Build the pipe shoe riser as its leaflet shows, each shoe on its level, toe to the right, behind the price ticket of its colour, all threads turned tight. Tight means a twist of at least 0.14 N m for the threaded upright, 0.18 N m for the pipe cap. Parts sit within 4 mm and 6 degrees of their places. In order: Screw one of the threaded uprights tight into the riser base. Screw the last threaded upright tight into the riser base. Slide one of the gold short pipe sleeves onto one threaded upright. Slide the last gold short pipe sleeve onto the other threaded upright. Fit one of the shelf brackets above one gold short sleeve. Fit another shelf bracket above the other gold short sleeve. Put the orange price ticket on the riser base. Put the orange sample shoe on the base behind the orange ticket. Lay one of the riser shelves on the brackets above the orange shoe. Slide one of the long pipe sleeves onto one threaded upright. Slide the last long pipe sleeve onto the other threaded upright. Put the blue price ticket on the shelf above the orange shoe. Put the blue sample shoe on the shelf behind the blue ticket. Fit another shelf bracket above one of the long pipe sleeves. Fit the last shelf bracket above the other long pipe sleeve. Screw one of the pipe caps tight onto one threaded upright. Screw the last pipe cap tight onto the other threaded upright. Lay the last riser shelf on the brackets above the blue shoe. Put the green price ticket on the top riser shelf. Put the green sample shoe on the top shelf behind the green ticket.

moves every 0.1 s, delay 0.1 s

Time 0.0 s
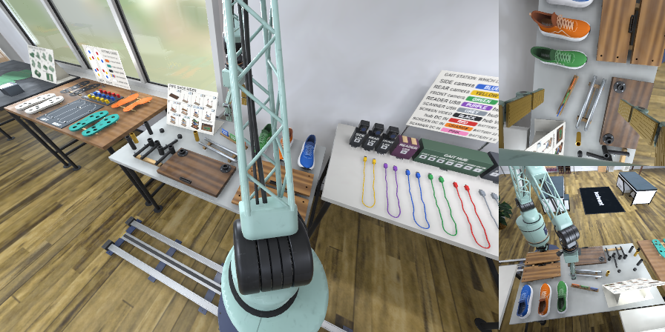C546 R481634484500600500460500409176e494475394 E434547

hold
E507500
E525500
E551500
E581501
E610501
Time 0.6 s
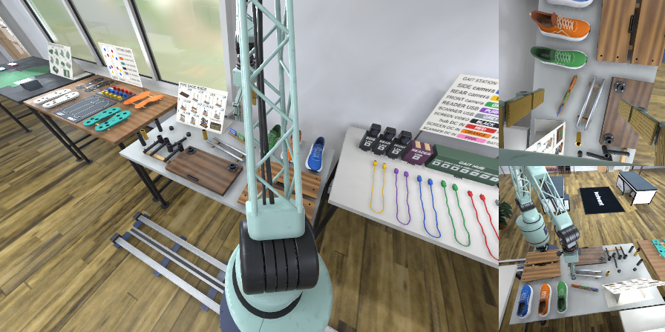C546 R502634485500600500452500412176e507475394 E439547

E635501
E655501
E667501
E672502
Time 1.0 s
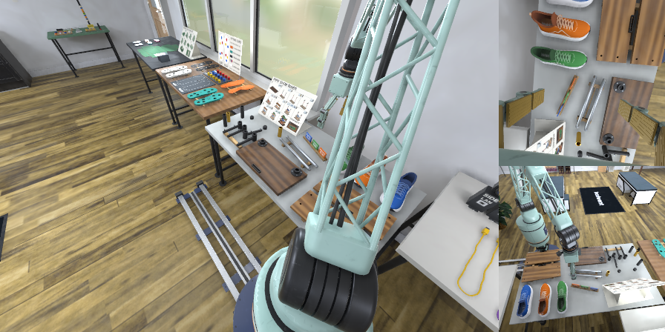C546 R627634451500600500415500447176e587475369 E468547

E670502
E660501
E642501
E619501
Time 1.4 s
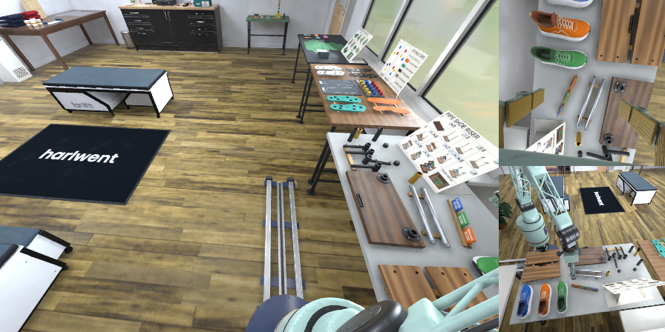C546 R741634313500600500401500516176e656475277 E509548

E591501
E559500
hold
hold
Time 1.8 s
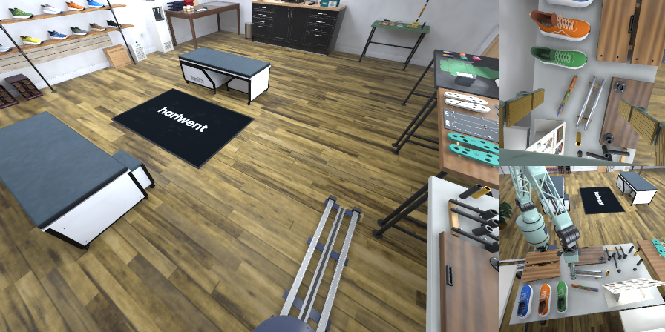C547 R753634202500600500418500557176e661475206 E535548

hold
hold
hold
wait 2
B500500497
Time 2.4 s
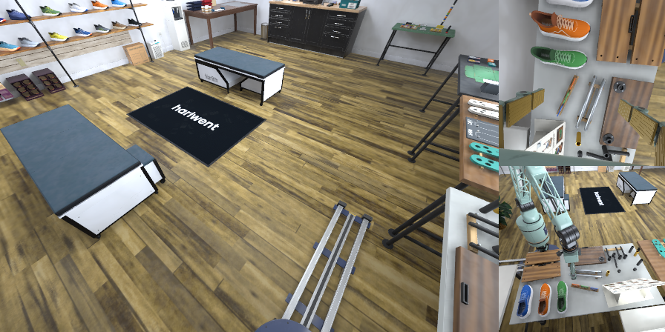C547 R751634191500600500420500560176e660475199 E537548

B500500490
B500500480
B500500470
B500500460
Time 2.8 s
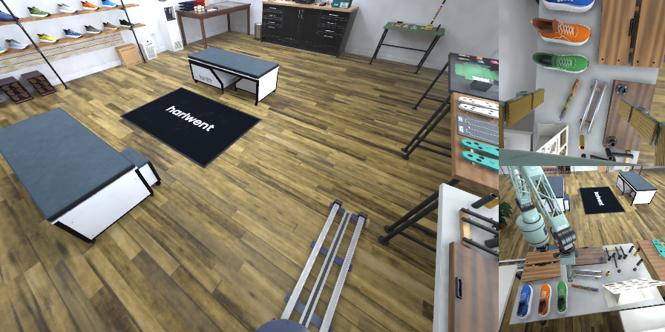C547 R751634191500600500420500560176e660475200 E537548

B500500451
B500500442
B500500435
B500500429
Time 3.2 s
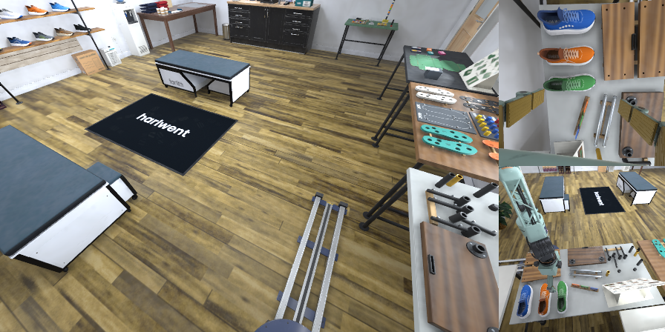C547 R751634191500600500420500560176e660475202 E537548

B500500424
B500500421
B500500418
B500500417
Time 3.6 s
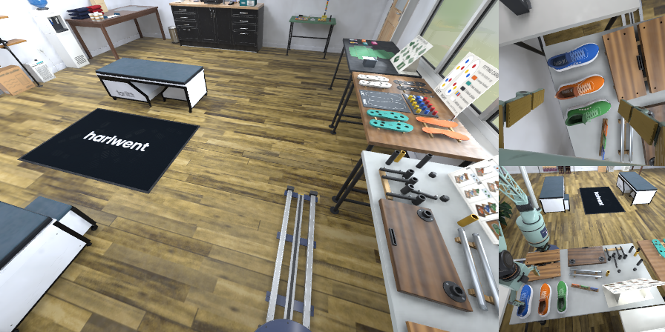C547 R751634191500600501420499560176e660475202 E537548

B500500416
B500500418
B500500421
B500500426
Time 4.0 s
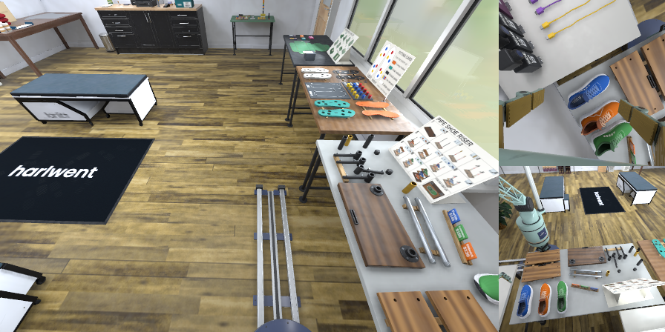C547 R751634191500600501420499560176e660475202 E537548

B500500430
B500500437
B500500444
B500500453
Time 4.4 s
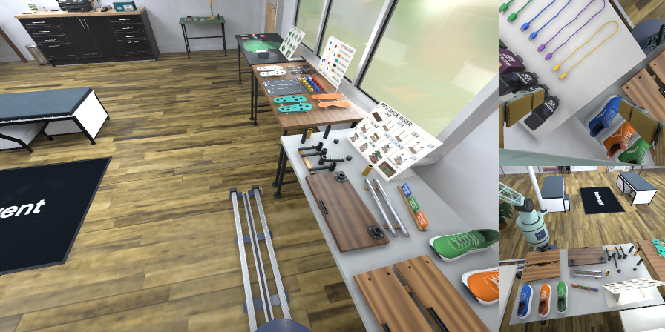C547 R751634191500600501420499560176e660475201 E537548

B500500462
B500500471
B500500481
hold
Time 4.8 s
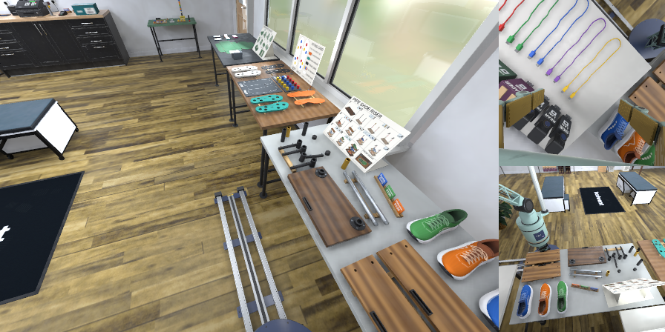C547 R751634191500600501420499560176e660475199 E537548

hold
hold
hold
hold
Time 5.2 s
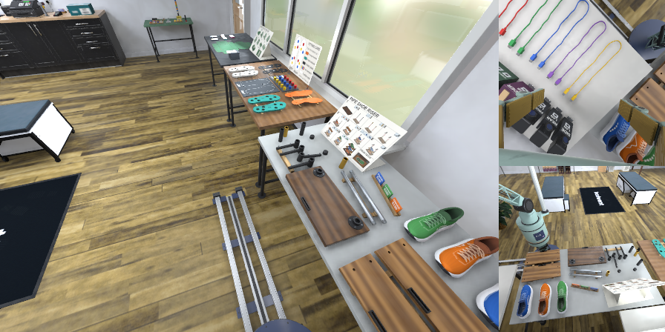C547 R751634191500600500420500560176e660475199 E537548

hold
R500499500
Re497503500
Re495506500
Re494508500
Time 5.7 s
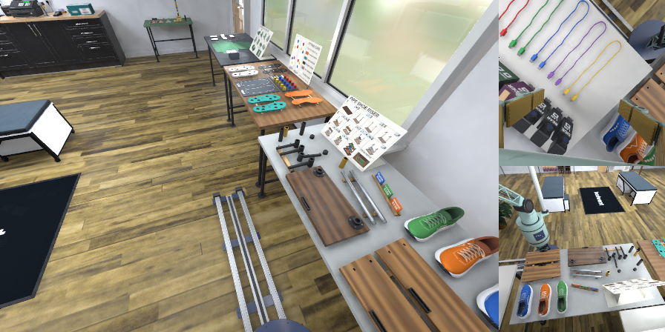C547 R751633191500600500420500560176e660474199 E537548

Re493508500
Re493510500
Re492512500
Re491513500
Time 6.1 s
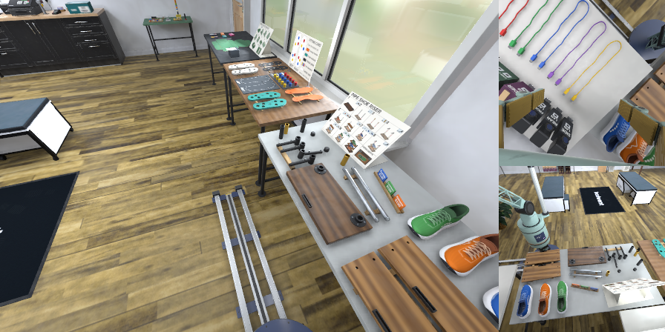C547 R751626191500600500420500560176e657471199 E537548

Re491514500
Re491514500
Re492514500
Re492514500
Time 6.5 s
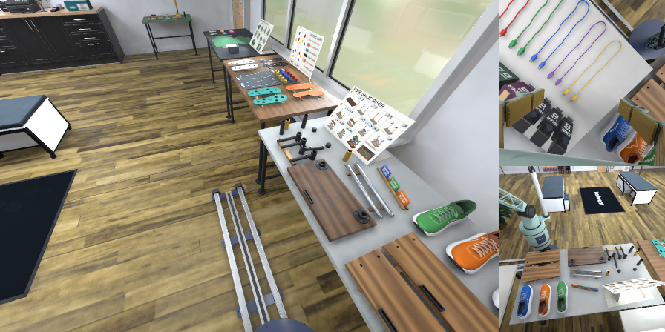C547 R751617191500600500420500560176e653467200 E537548

Re492515500
Re492516500
Re493514500
R500500500e495512500
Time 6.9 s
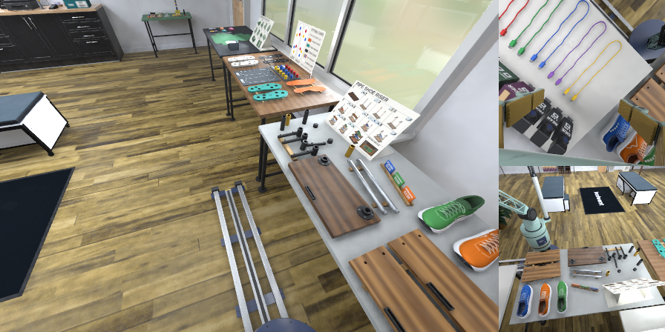C547 R751608191500600500420500560176e649464200 E537548

Re496510500
Re497509500
R500502500
hold
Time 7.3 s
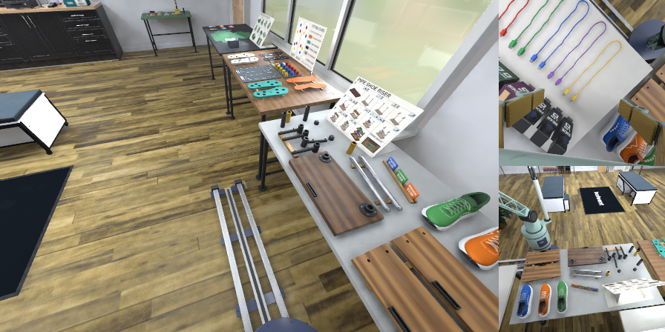C547 R751603191500600500420500560176e647463200 E537548

hold
hold
R495503511501499500460
R488506524502497499460
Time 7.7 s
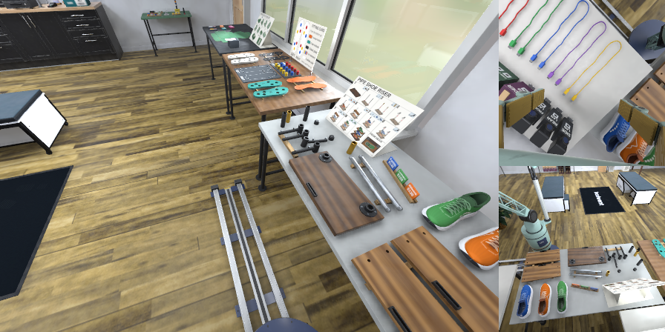C547 R751603191500600500420500560176e647464200 E537548

R481509537502496498460
R478510544502495498460
R476511549503494498460
R475512551503494499460
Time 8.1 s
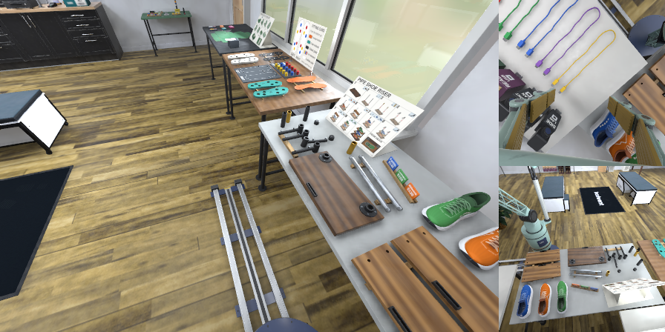C547 R743607207502600503416501555127e642460206 E537548

R474512551504494499460
R475513552504494499460
R474512551505494499460
R474511551505494499465
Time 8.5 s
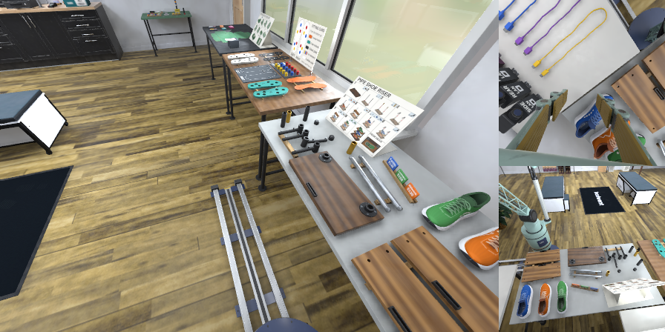C547 R732613229505600506412501547069e636456215 E537548

R475512550505494500500
R475513551505494500500
R476513551505494500500
R475511551505494499500
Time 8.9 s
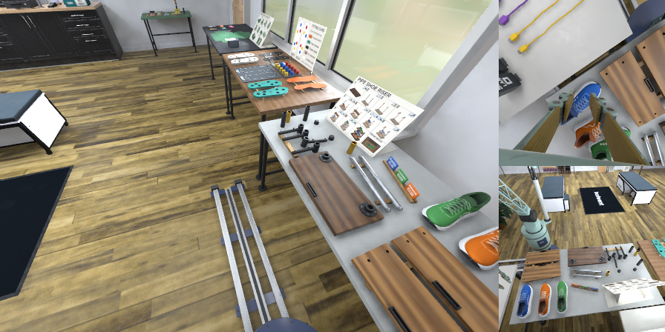C547 R721618250506599511408501540042e632454223 E537548

R475512551505494499500
R474512551505494500500
R475512551505494500500
R476512551505494500500
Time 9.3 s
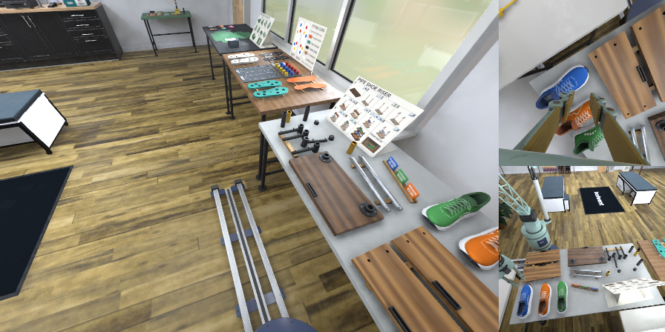C547 R711623271506599516405501532042e629454233 E537548

R475512551505493500500
R475512551506493500500
R475512551506494500500
R475512551506494500500
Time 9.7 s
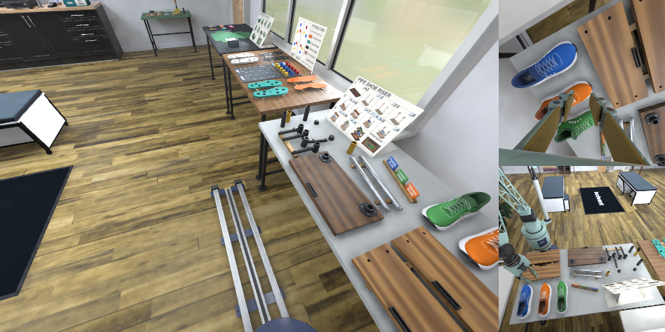C547 R700629292506598521403501523042e627455243 E537548

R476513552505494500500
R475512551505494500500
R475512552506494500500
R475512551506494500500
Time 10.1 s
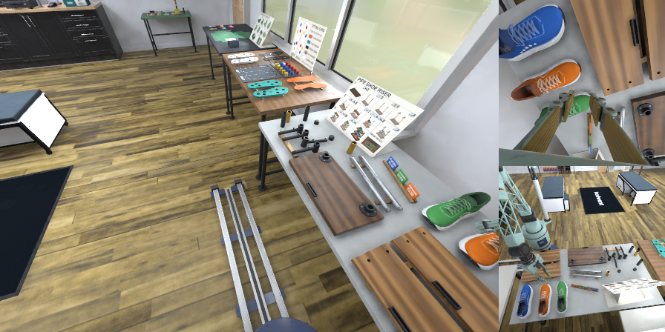C547 R689634314505597525401501515042e625457254 E537548

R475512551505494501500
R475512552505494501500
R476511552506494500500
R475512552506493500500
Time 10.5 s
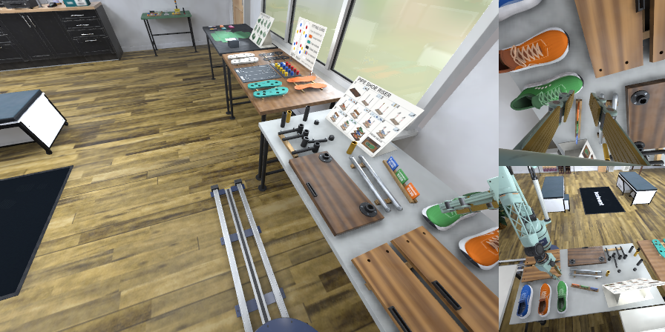C547 R679639335502595530400501507042e624461266 E537548

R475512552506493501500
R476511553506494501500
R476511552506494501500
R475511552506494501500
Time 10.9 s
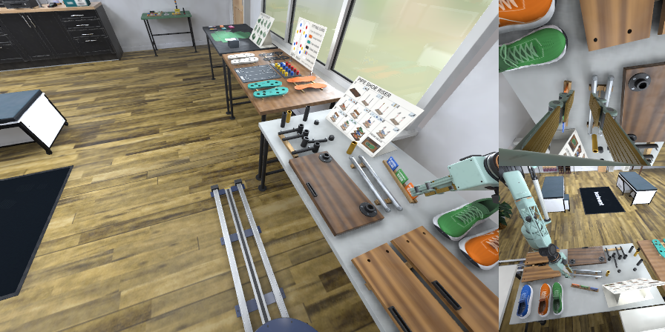C547 R668644356500594535400500498042e622466279 E537548

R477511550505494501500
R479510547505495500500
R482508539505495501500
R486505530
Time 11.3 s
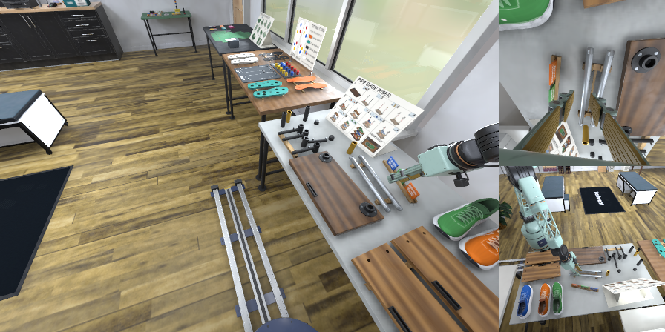C547 R658650376496592539401500490042e620472292 E537548

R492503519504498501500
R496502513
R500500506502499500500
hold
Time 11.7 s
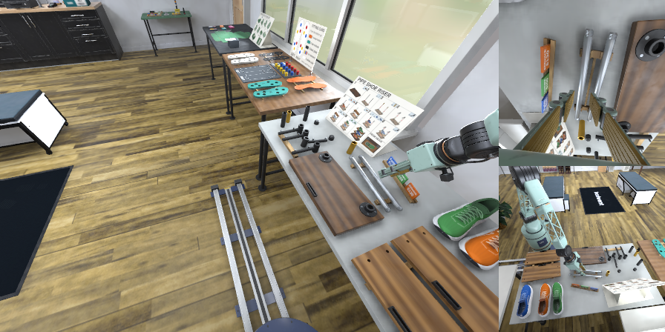C547 R654651383495591541401500487042e618476297 E537548

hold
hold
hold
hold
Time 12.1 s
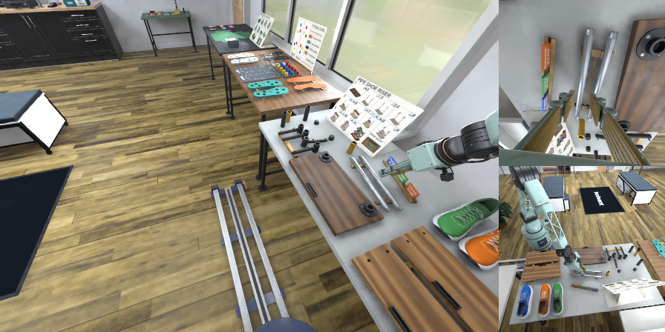C547 R654651383494591542401500487042e619476297 E537548

hold
R501510501
R502520501
R502527501
R501527500
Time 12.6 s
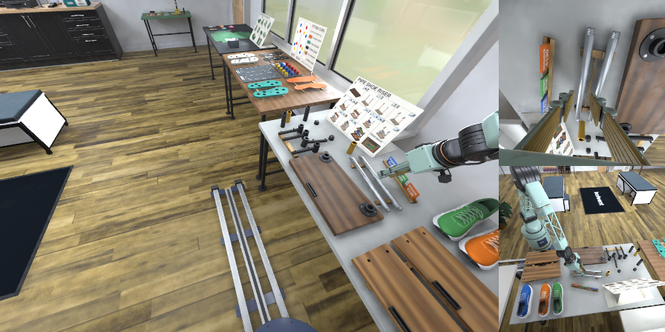C547 R655655384494591542401500487042e620478299 E537548

R501524500
R500521500
R500514500
R500510500
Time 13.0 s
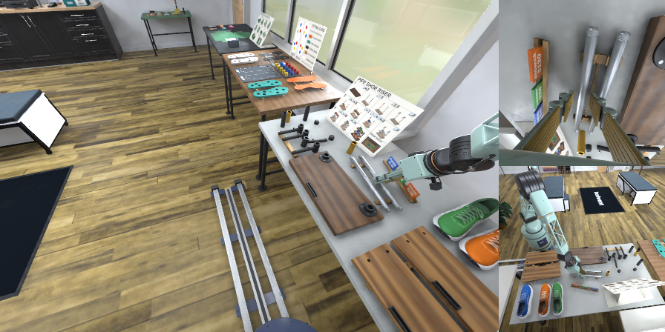C547 R655665384494591542401500486042e625485304 E537548

hold
R500500500
hold
R500500500500500500460
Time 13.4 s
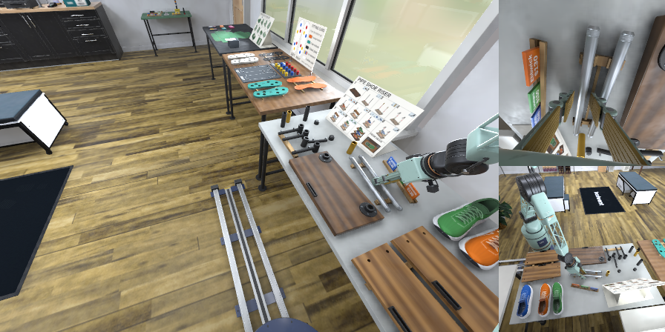C547 R655668384494590542401500487042e626487305 E537548

R500500500500500500460
R500500500500500500460
R500500500500500500462
hold
hold
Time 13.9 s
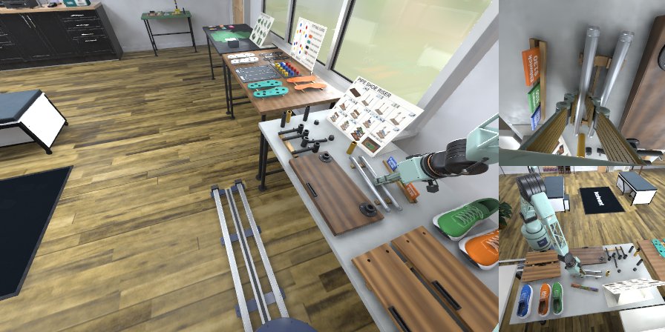C547 R655668384494590542401500487020e626487305 E537548

hold
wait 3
R500488500
R500476500
R498465498499500500500
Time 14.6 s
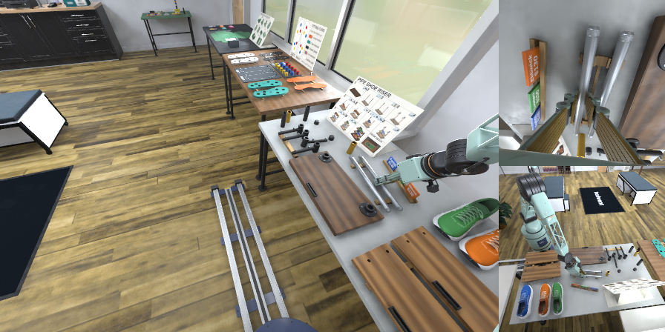C547 R655667383494590542401500487020e625486304 E537548

R495462495498499500500
R489463489495497500500
R484466483493495499500
R482470480492494499500
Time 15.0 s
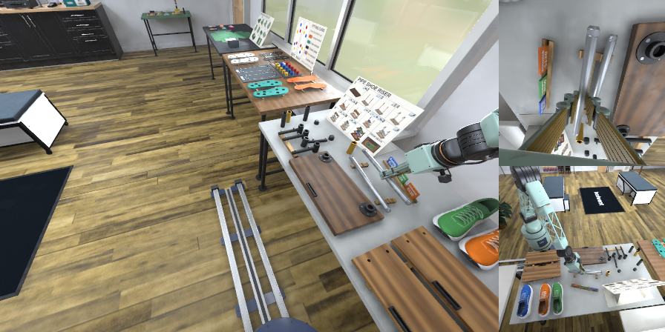C547 R653652381494592539401500485020e618475297 E537548

R480469478491494499500
R478468477490494498500
R479470479487495497500
R481472481485496497500
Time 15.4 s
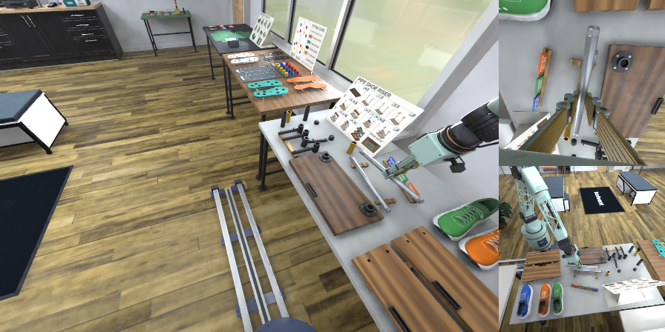C547 R645639372494596527403500477020e607465290 E537548

R484475484484496497500
R485474486482496496500
R486474488477498494500
R488476491472499492500
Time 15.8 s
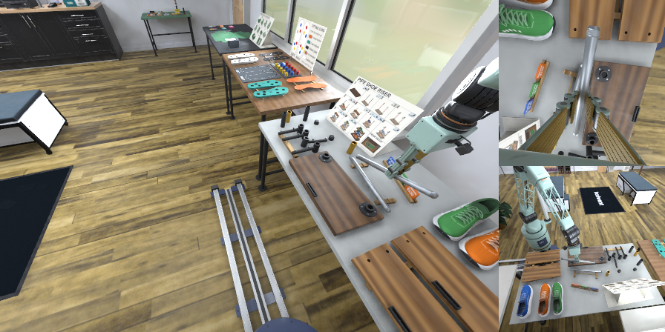C547 R638628365498600505404500471020e597460289 E537548

R491480495471500491500
R493484497471500491500
R492485495471500491500
R489487492471500491500
